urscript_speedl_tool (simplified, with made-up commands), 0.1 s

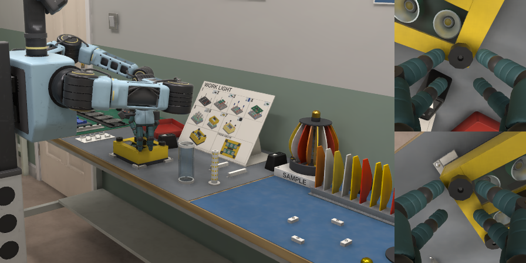R -175 528 1754, 1 100 0, -19 0 98, 31, tips 19 -24 131, 19 23 131, -19 23 131, -19 -23 131. L -196 528 1935, 0 100 1, -88 0 47, 31, tips 19 24 131, 19 -24 131, -19 -23 131, -19 23 131. Base. Camera 604, 1 26 97, 100 -2 0

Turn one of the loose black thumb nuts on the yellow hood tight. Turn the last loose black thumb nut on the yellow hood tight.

right: speedl(in_tool([-0.005, 0.002, -0.002, 0.00, 0.00, 0.00]), a=5)
right: rq_move(207)
right: set_thumb([0.000, 0.030, 0.000])
right: set_index([0.000, -0.025, 0.000])
right: set_middle([0.000, -0.021, 0.000])
right: set_ring([0.000, 0.027, 0.000])
left: speedl(in_tool([-0.003, 0.004, -0.002, 0.00, 0.00, 0.00]), a=5)
left: rq_move(224)
left: set_thumb([0.000, -0.049, 0.000])
left: set_index([0.000, 0.044, 0.000])
left: set_middle([0.000, 0.027, 0.000])
left: set_ring([0.000, -0.025, 0.000])
set_base([0.000, 0.000, 0.00])
